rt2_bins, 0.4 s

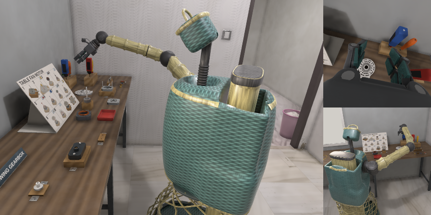R 1030 -323 1056, 65 32 -69, 42 -91 -1, 62. Base. Camera -164 948 1397, 36 -85 -38, -91 -41 6

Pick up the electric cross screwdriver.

0 167 101 112 138 106 136 115 128 128 128
